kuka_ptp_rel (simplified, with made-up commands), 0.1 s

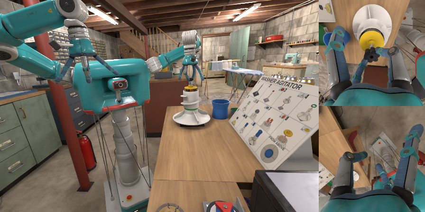R joints 109 50 -69 92 114 -103 -108, 437 -132 336, 1 0 -100, -100 4 -1, 31, tips 0 -22 124, 92 0 113, 0 22 123, -95 0 110. L joints 109 105 -86 129 115 -93 156, 315 383 267, 1 1 -100, 35 -94 0, 25, tips 0 18 123, 76 0 121, 0 -20 123, -76 0 122. Torso joints 386. Base. Camera 1003 -114 380, -88 37 -30, 41 91 -8

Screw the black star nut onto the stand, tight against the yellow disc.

L: PTP_REL {A1 -0.15, A2 -0.39, A3 -0.04, A4 -0.25, A5 -0.14, A6 0.18, A7 0.07}
L: GRIP(9.5)
